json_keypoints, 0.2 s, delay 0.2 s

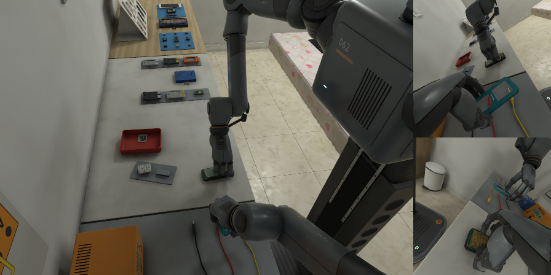R 331 -176 14, 0 0 -100, 17 99 0, 15, tips 17 23 108, 26 66 109, 6 44 75, -13 40 67. L 394 53 78, -1 0 -100, -30 95 0, 43, tips 17 -17 123, 26 -76 125, 6 -76 124, -14 -43 57. Base. Camera 555 400 783, -19 -68 -70, -97 25 2
{"right": {"points": [330.4, -176.2, 134.4, 327.5, -193.4, 14.4, 333.5, -158.5, 14.5], "thumb": [17.3, 23.2, 107.7], "index": [25.7, 66.4, 108.8], "middle": [5.6, 43.9, 74.7], "ring": [-13.1, 40.3, 66.6]}, "left": {"points": [395.7, 53.2, 198.0, 384.9, 83.1, 78.1, 403.9, 23.3, 77.9], "thumb": [17.1, -16.6, 123.4], "index": [26.2, -76.1, 124.5], "middle": [5.6, -75.6, 124.5], "ring": [-13.6, -43.3, 56.6]}, "base": [0.0, 0.0, 0.000]}

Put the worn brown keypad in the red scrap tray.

{"right": {"points": [330.5, -176.4, 134.0, 328.9, -186.0, 14.0, 332.3, -166.3, 14.0], "thumb": [18.3, 27.0, 106.6], "index": [25.7, 62.1, 107.7], "middle": [5.6, 43.9, 69.2], "ring": [-13.2, 40.3, 61.5]}, "left": {"points": [395.8, 53.1, 198.0, 387.3, 75.7, 78.1, 401.7, 30.6, 77.9], "thumb": [18.1, -33.5, 120.4], "index": [25.7, -67.3, 123.4], "middle": [5.6, -67.5, 122.4], "ring": [-13.5, -42.9, 56.5]}, "base": [-0.1, 0.0, 0.000]}
